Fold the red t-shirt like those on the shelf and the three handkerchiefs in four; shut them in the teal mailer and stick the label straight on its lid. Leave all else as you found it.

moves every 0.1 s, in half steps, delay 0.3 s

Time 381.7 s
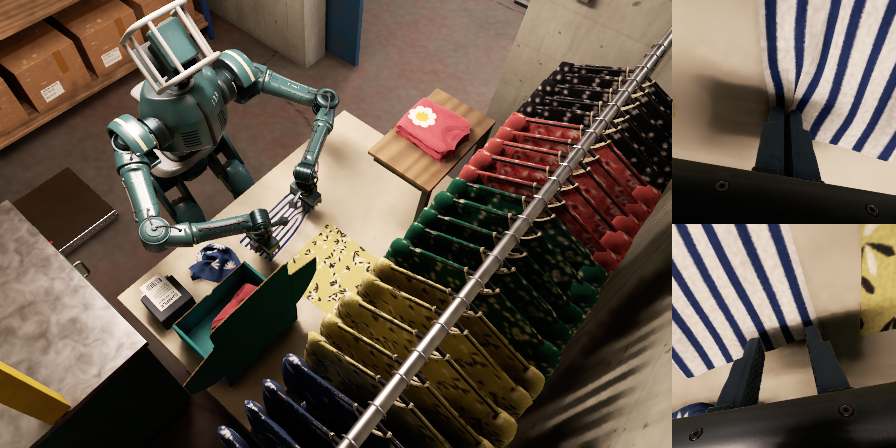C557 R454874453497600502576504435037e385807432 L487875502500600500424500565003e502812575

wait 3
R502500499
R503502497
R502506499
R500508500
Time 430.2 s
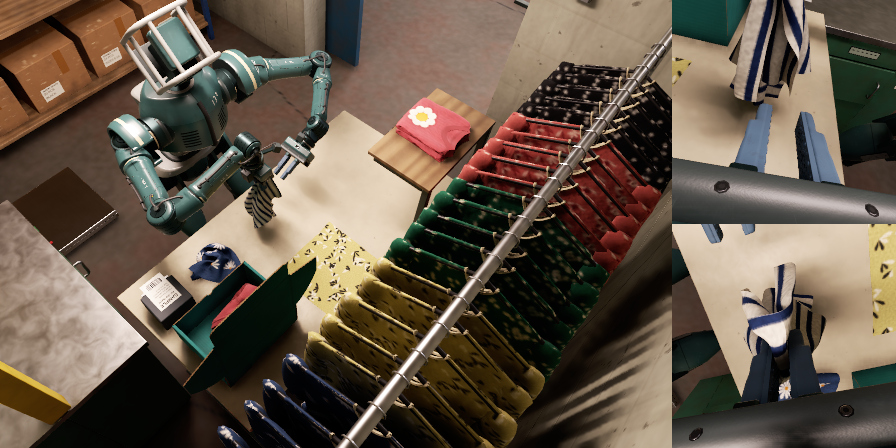C557 R453824488507599507576499435010e395789436 L462837510441542431424500565023e495811623

L478508477
L479512479
L482512479
L480512477e509504474
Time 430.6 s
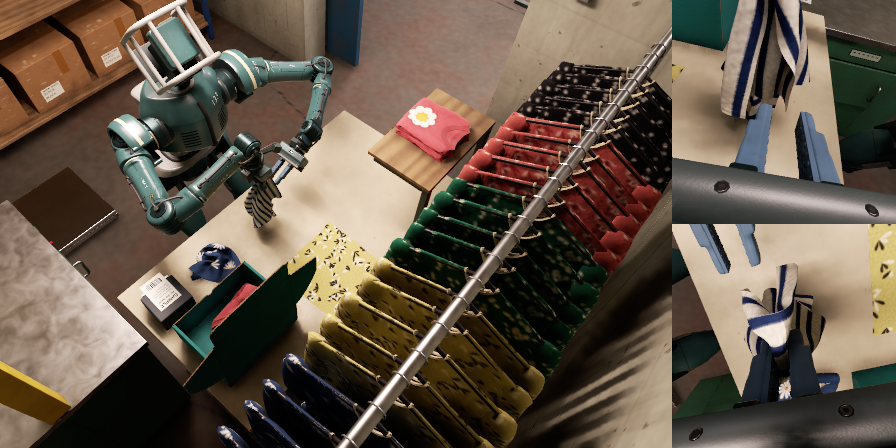C557 R453824488507599507576499435010e395789436 L457838505441542431424500565023e497814618

L480512477
L483512478
L490508488
L497502497
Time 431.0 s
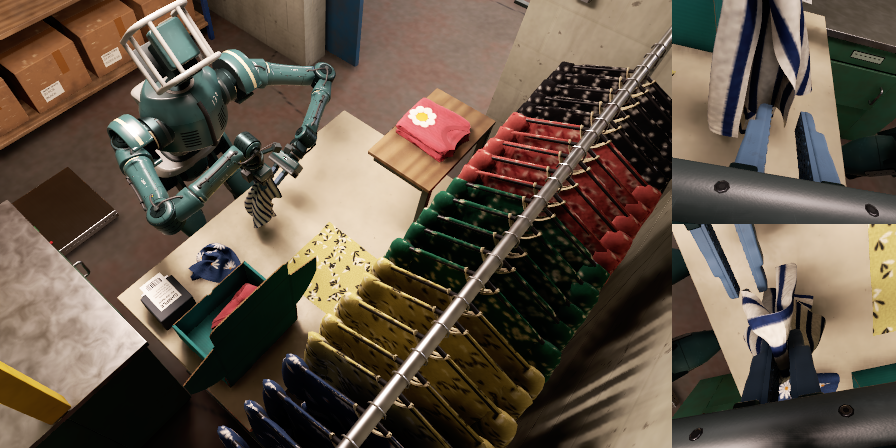C557 R453824488507599507576499435010e395789436 L453841500441542431424500565023e498816612

hold
L500500500500500500493
hold
hold
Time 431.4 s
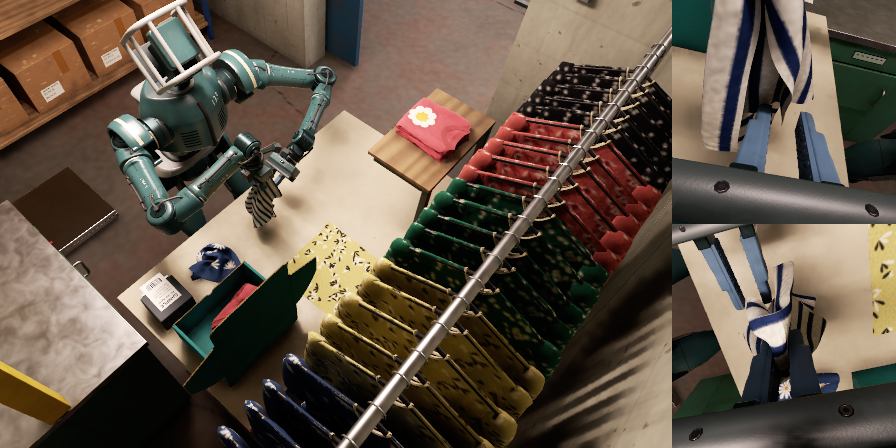C557 R453824488507599507576499435010e395789436 L451842498441542431424500565023e499817610

hold
L500500500500500500485
hold
hold
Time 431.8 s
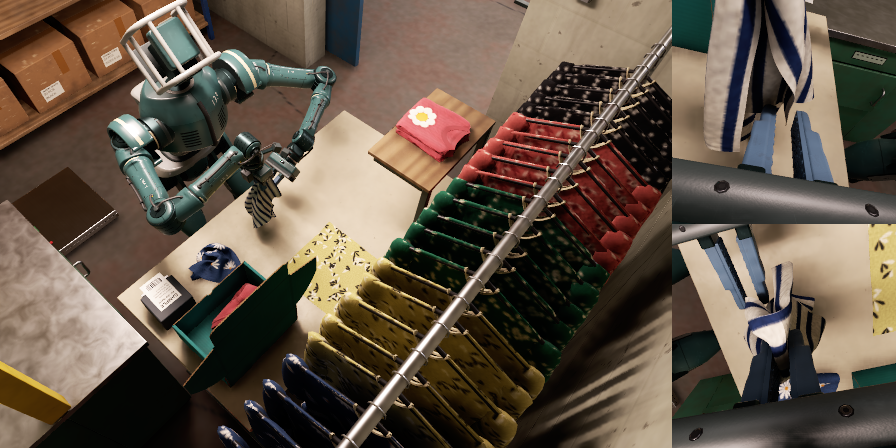C557 R453824488507599507576499435010e395789436 L451842498441542431424500565016e499817610

hold
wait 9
R496506495504498499500 L513486512506500495500
R494512490507498496500 L527470522512498490500
R492512488509500492500 L531464524514498488500
